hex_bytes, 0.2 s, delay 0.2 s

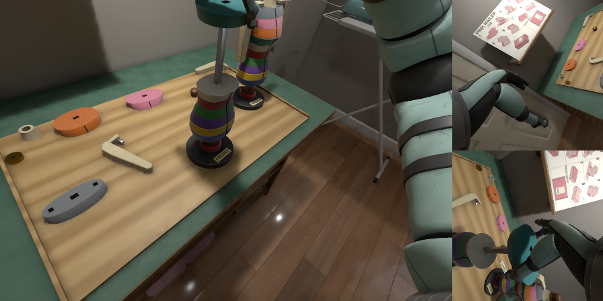R 10 98 374, 17 91 37, -87 -3 49, 81, tips 14 -8 103, 22 116 87, 3 82 108. L -442 36 10, -5 99 16, 30 17 -94, 74, tips 13 4 104, 18 -83 105, 4 -83 106. Base. Head -24 31. Camera 443, 10 74 66, 99 -13 0

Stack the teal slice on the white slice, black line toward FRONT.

8407FA8997FE7C280204F8008008007FF7F4803800800800800800800800800800149800800800800800800800800800800800800800800
